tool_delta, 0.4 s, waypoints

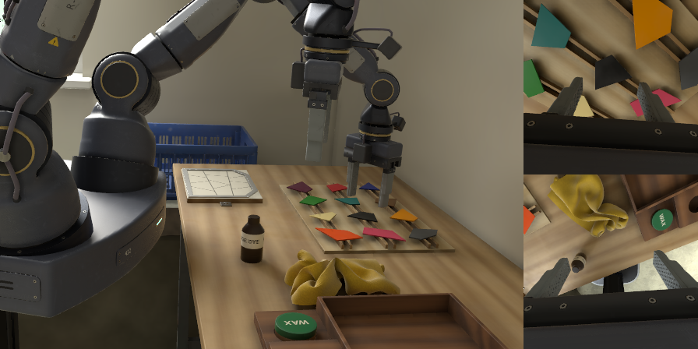R 95 198 862, 0 100 0, -17 0 -99, 110. L 244 379 1197, 0 100 0, 67 0 -74, 72. Base. Camera 1244, 2 28 96, 100 -7 0

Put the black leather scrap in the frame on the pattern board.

R499500500 L504504537500501497500 B500500500
